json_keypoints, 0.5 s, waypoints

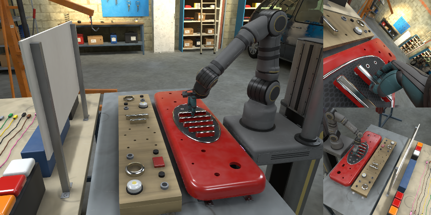R 345 -44 940, 1 -2 -100, -1 -100 2, 9, tips 13 28 104, 18 50 105, 3 50 105. Base. Camera 623 846 1374, -15 -90 -41, -99 16 0
{"arm": {"points": [343.4, -42.0, 1060.3, 345.0, -29.6, 940.1, 344.7, -58.8, 940.6], "thumb": [12.7, 28.1, 104.0], "index": [18.2, 49.7, 105.1], "middle": [3.2, 50.4, 104.7]}, "base": [0.0, 0.0, 0.000]}

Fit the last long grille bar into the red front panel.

{"arm": {"points": [343.5, -42.2, 1055.0, 345.0, -34.4, 934.8, 344.8, -54.4, 935.2], "thumb": [16.7, 56.1, 91.0], "index": [16.2, 29.7, 96.1], "middle": [4.2, 40.4, 100.7]}, "base": [0.3, 0.1, -0.001]}
